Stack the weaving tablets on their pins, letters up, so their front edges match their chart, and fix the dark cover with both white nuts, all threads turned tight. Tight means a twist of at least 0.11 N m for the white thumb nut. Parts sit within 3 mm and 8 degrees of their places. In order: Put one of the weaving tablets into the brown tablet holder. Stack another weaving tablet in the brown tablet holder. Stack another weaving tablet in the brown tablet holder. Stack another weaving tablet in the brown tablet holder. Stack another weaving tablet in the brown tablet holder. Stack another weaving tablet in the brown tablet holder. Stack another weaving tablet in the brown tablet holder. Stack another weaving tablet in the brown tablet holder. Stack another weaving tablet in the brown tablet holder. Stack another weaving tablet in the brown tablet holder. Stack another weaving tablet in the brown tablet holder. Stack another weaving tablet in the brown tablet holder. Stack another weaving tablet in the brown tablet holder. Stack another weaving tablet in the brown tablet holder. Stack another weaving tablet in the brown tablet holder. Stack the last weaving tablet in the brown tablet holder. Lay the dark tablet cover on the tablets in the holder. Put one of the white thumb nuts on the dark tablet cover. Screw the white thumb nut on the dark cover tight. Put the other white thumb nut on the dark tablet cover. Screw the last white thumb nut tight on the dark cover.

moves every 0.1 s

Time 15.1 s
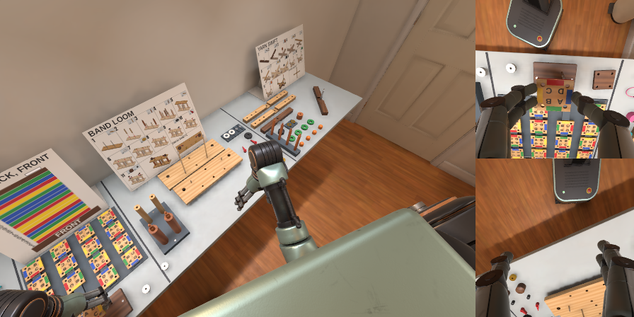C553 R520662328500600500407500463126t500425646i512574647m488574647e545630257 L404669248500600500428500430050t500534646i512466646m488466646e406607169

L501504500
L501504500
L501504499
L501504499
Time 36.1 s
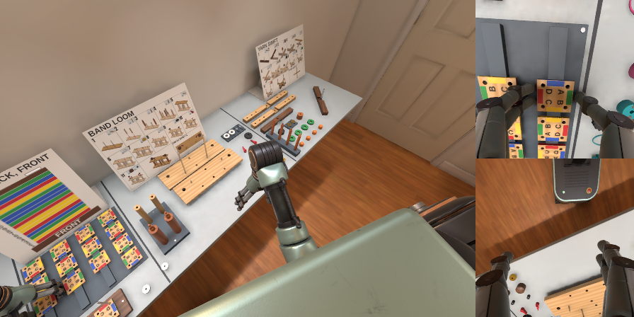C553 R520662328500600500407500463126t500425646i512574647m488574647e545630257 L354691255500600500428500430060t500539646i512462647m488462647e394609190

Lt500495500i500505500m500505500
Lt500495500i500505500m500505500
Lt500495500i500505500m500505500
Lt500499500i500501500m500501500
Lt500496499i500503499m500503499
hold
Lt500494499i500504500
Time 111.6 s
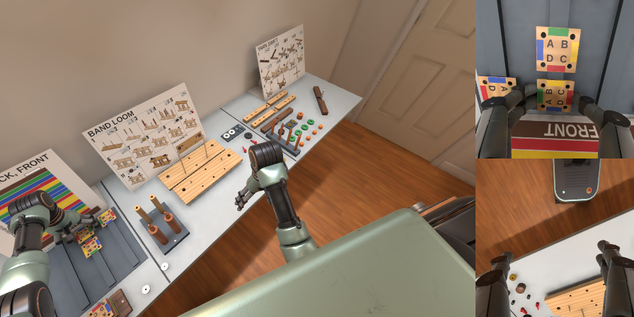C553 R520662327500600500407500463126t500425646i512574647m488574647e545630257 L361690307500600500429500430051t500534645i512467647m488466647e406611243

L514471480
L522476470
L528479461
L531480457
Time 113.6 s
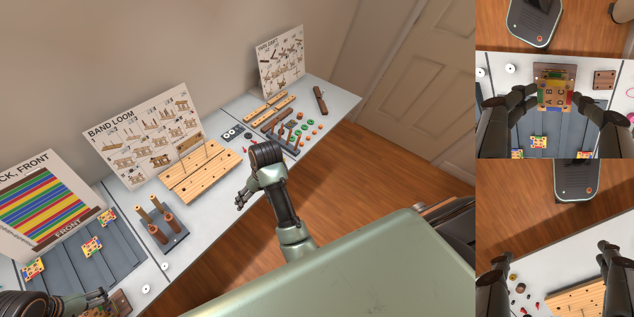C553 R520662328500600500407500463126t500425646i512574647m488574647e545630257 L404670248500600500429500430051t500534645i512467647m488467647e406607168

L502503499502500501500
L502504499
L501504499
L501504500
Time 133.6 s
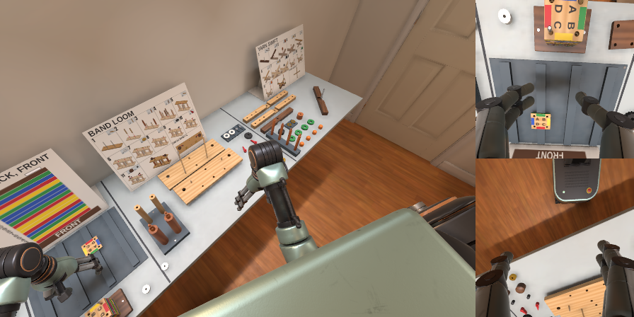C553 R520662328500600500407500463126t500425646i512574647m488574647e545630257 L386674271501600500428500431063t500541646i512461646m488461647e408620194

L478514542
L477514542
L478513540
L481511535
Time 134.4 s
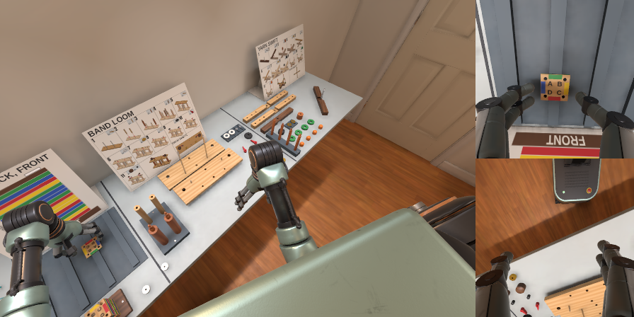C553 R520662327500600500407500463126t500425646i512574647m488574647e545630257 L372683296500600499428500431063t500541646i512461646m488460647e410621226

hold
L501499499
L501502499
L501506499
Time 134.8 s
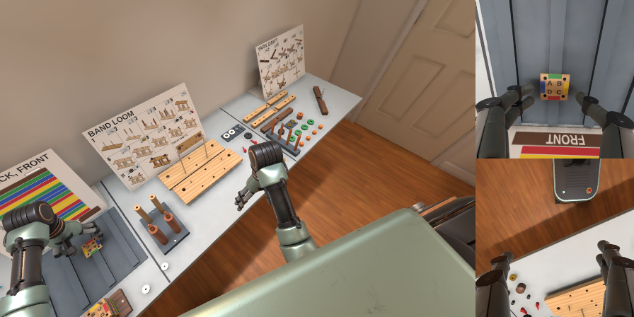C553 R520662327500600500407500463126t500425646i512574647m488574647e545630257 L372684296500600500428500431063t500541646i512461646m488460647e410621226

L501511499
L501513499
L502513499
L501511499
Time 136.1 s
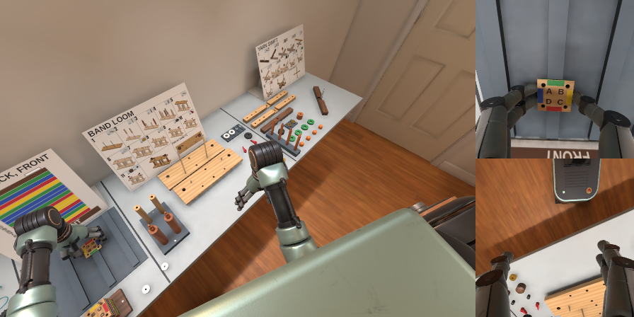C553 R520662327500600500407500463126t500425646i512574647m488574647e545630257 L372691296500600500428500431052t500535646i512467647m488466647e411621227

Lt500496499i500502500m500502500
Lt500495499i500502500m500503500
Li500504500m500504500
Lm500505499
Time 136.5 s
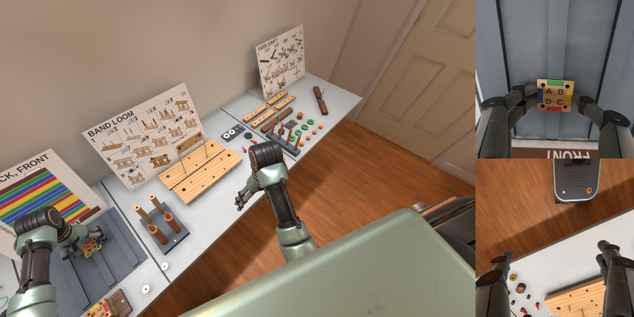C553 R520662327500600500407500463126t500425646i512574647m488574647e545630257 L372691296500600500428500431051t500534646i512466647m488466647e411621227

Li500505499
Lt500495499i500504499
hold
L501498499
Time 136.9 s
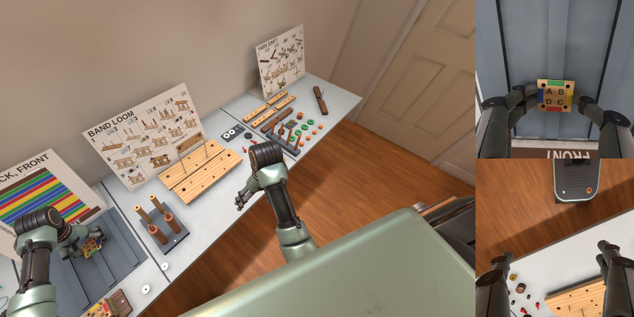C553 R520662327500600500407500463126t500425646i512574647m488574647e545630257 L372691296500600500428500431050t500534645i512467647m488467647e411621227

L502488497
L505476493
L512469482
L520469469500499500500
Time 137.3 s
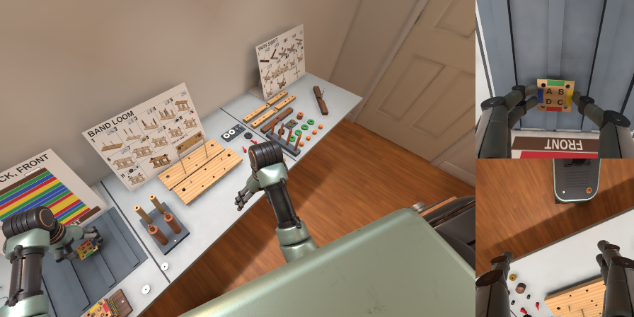C553 R520662327500600500407500463126t500425646i512574647m488574647e545630257 L375682291500600500428500431050t500534645i512467647m488467647e411622221

L526472460
L528474456
L528476455
L529476455
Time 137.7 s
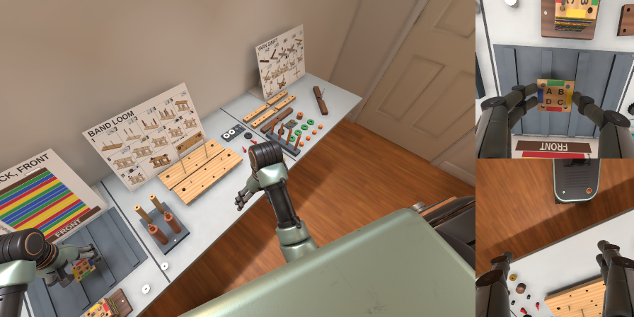C553 R520662328500600500407500463126t500425646i512574647m488574647e545630257 L386672274499600500429500430050t500534645i512467647m488467647e409621200

L529479456
L530482455
L531491456
L532499459
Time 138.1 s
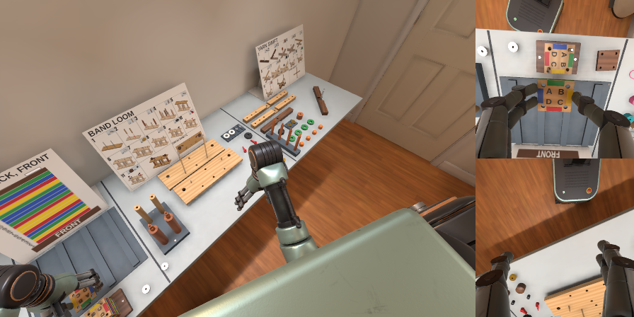C553 R520662328500600500407500463126t500425646i512574647m488574647e545630257 L398666256499600500429500430050t500534645i512467647m488467647e404612179

L527506467
L520509476
L510507488
hold
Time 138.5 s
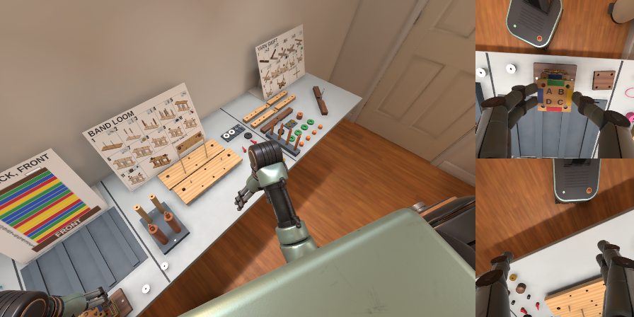C553 R520662328500600500407500463126t500425646i512574647m488574647e545630258 L405669248500600500429500430050t500534645i512467647m488467647e406607169

hold
hold
L501502499
L501504499500500499500
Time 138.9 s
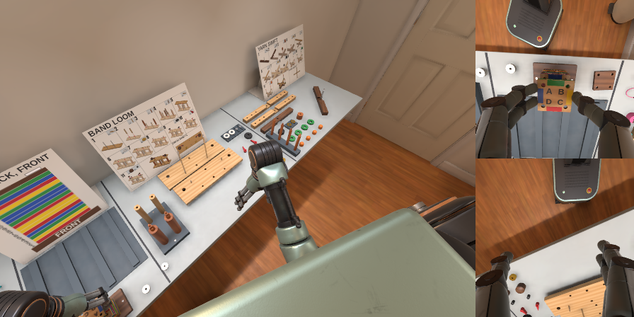C553 R520662328500600500407500463126t500425646i512574647m488574647e545630257 L405670248500600500429500430050t500534645i512467647m488467647e406607168

L502505500
L501504500500500500500
L501504500
L501503499
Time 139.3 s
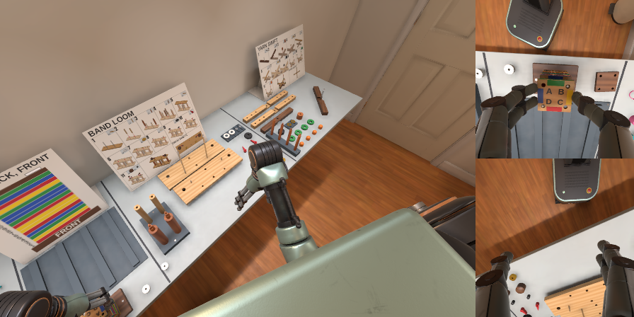C553 R520662328500600500407500463126t500425646i512574647m488574647e545630257 L405672248501600500429500430050t500534645i512467647m488467647e408608169

L501503499
L501503499
L501503499
L501503499
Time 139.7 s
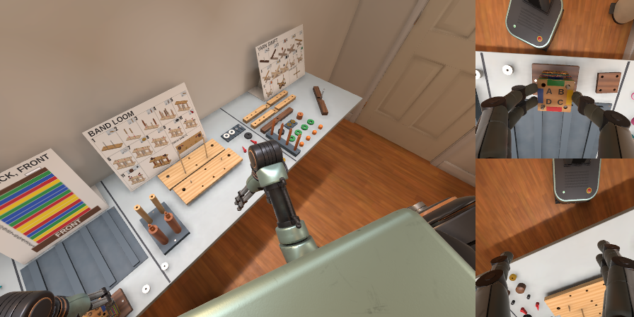C553 R520662328500600500407500463126t500425646i512574647m488574647e545630258 L405674248501600500429500430050t500534645i512467647m488467647e410609169

L501504499
L501505499t500496500i500503500m500503500
L501504500t500499500i500501500m500501500
Lt500501500i500499500m500499500
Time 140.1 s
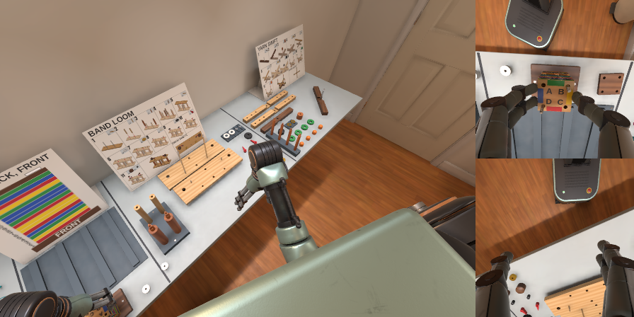C553 R520662328500600500407500463126t500425646i512574647m488574647e545630258 L405676248501600500429500430051t500535646i512467647m488467647e412611169

Lt500502500i500498500m500498500
L501499499t500503500i500496500m500496500
Lt500504500i500495500m500495500
Lt500505500i500495500m500495500
Lt500503500
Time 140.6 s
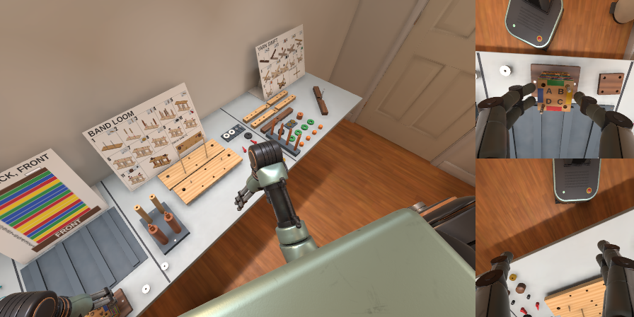C553 R520662328500600500407500463126t500425646i512574647m488574647e545630257 L405676248501600500429500430060t500539646i512462647m488462647e412611169

Lt500502500
Lt500505501i500495501m500495501
Lt500515502i500485502m500485502
Lt500524502i500474501m500474501
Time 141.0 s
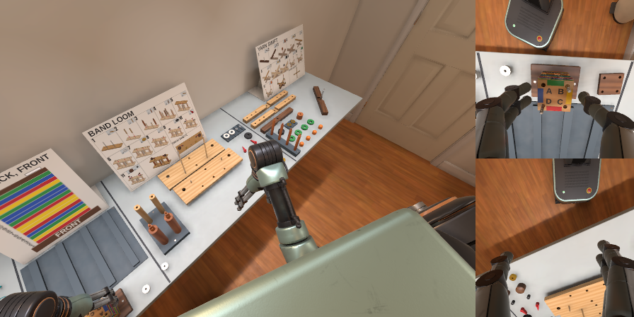C553 R520662328500600500407500463126t500425646i512574647m488574647e545630257 L405676248501600500429500430081t500550647i512452648m488452648e412611169

Lt500526499i500473499m500473499
Lt500521498i500483499m500483499
Lt500511498i500489498m500489498
Lt500506499
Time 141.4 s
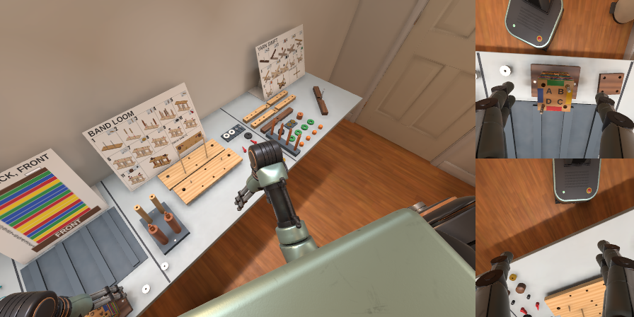C553 R520662328500600500407500463126t500425646i512574647m488574647e545630257 L405676248501600500429500430126t500574646i512428647m488428647e412611169

Lt500502499
L501498500t500497500i500503500m500502500
L500489501500503500500t500488500i500512500m500511500
L499476504500507500500t500488500m500511500
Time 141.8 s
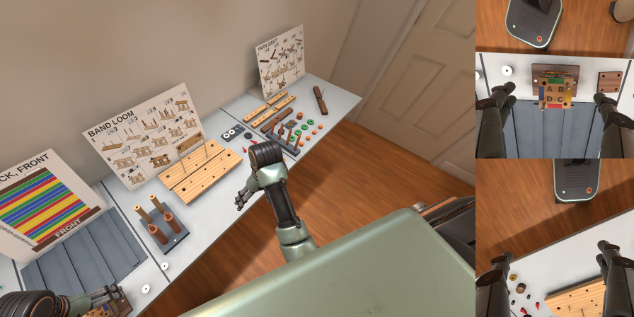C553 R520662328500600500407500463126t500425646i512574647m488574647e545630258 L404673248501600500427500432116t500567646i512435647m488434647e411610169

L496465511500510500500t500490499i500510499m500510499
L492459520501511500500t500493499i500510499m500510499
L488459529501509500500t500494500i500511500m500511500
L486463535502506500500t500495500i500512500m500512500
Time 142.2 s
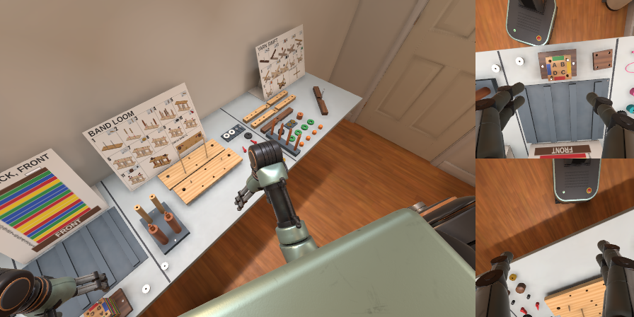C553 R520662328500600500407500463126t500425646i512574647m488574647e545630258 L401657258501600501418501442094t500558646i512447647m488446647e400607176

L485466540504505499500t500494500i500512498m500512499
L484468541507506498500t500493500i500512494m500512495
L483470541509506498500t500492500i500513488m500512489
L483471540510505498500t500491499i500505493m500506493
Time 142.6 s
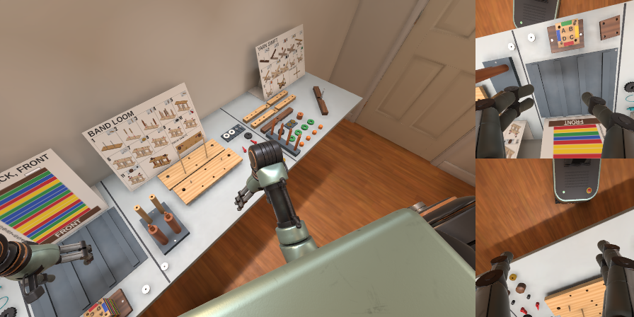C553 R520662328500600500407500463126t500425646i512574647m488574647e545630257 L394645274504599510414508449070t500550646i512464638m488463640e394610191

L483471540510504498500t500491495i500504493m500504493
L484472539510503499500t500491492m500503495
L487477531508502500500t500492491i500502497
L492483522506501500500t500495493
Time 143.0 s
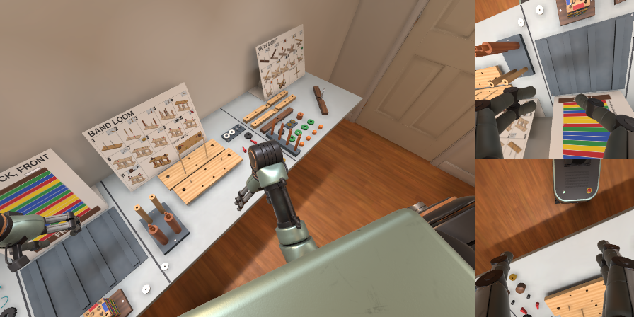C553 R520662327500600500407500463126t500425646i512574647m488574647e545630257 L388635289506597522412516454055t500538637i512466634m488466634e391610203

L496490511503501500500t500496494
Lt500498499i500501500m500501500
L501499499t500498502i500503499m500503499
Lt500500499i500500499m500499500
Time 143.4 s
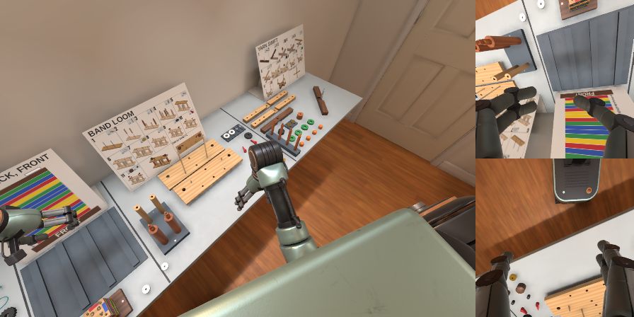C553 R520662327500600500407500463126t500425646i512574647m488574647e545630257 L387633291507597523412517455051t500535635i512468633m488468633e391610206

Li500499500m500499500
Lt500500497 B501494504
B502484513
B504470524
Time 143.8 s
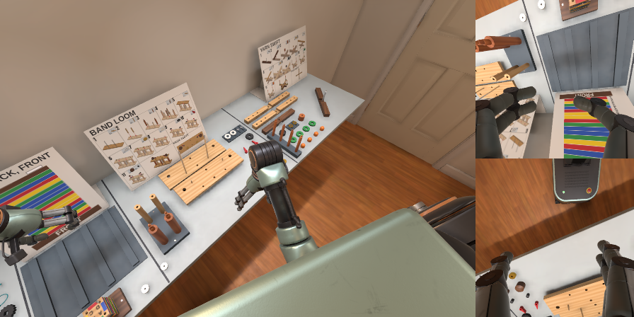C553 R521662328501600500407501463126t500425646i512574647m488574647e547630257 L388634292507597524412517455052t500535632i512466633m488467633e392610207

B505458535
B507448542
B508440549
B509434553
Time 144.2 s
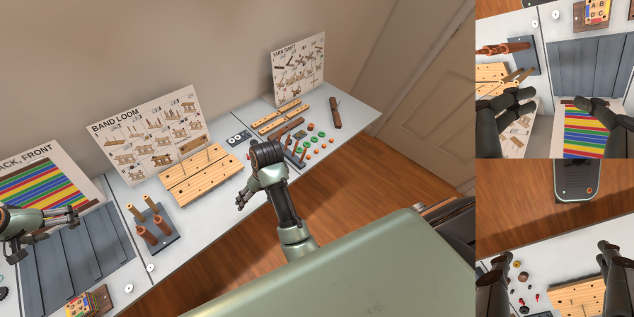C553 R520662328500600500407500463126t500425646i512574647m488574647e544630256 L387633292506597524412517455052t500535632i512466633m488467633e388610207

B510432555
B510432555
B510437552
B509440550
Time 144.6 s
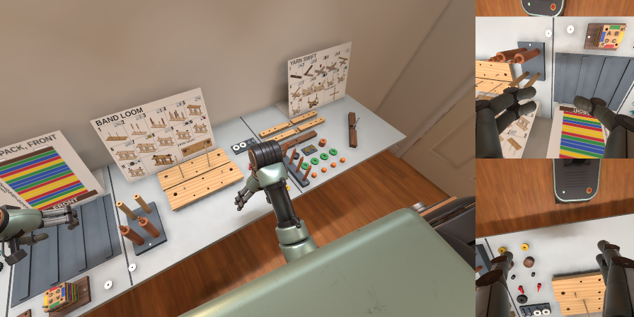C553 R520662328500600500407500463126t500425646i512574647m488574647e543630255 L386633292506597523412517455052t500535632i512466633m488467633e388610207

B507449542
B505460533
B504471524
B502484514
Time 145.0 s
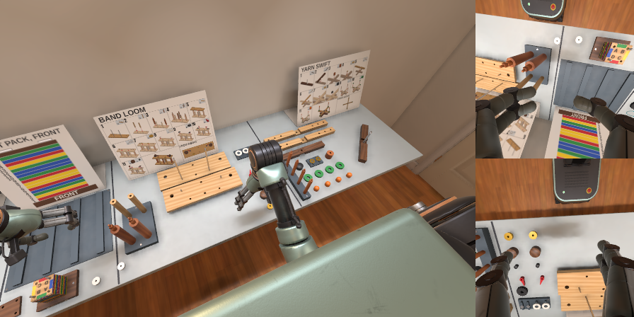C553 R519662327500600499407500463126t500425646i512574647m488574647e543630256 L386633291506597523412516455052t500535632i512466633m488467633e389610205

hold
hold
hold
hold
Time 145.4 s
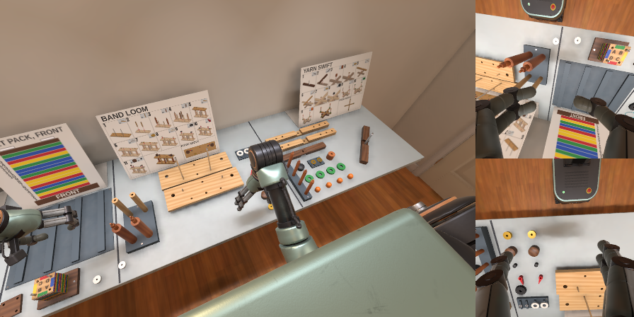C553 R520662328500600500407500463126t500425646i512574647m488574647e546630257 L387634292507597524412517455052t500535632i512466633m488467633e392610206

hold
hold
L492501493497504502500
L479504484495507504500
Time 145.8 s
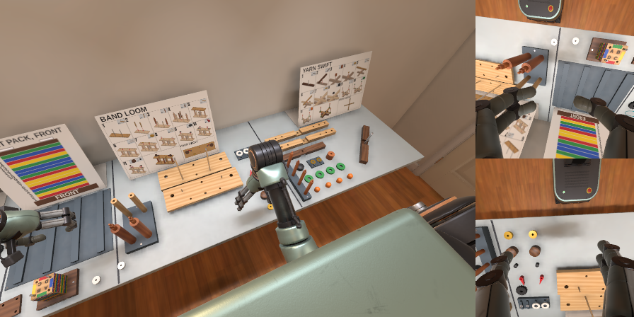C553 R520662327500600500407500463126t500425646i512574647m488574647e545630257 L384634290506598521410514458052t500535632i512466633m488466633e390609205

L466507476492508505500
L458509471489508505500
L455510470489509504500
L456510470489509504500
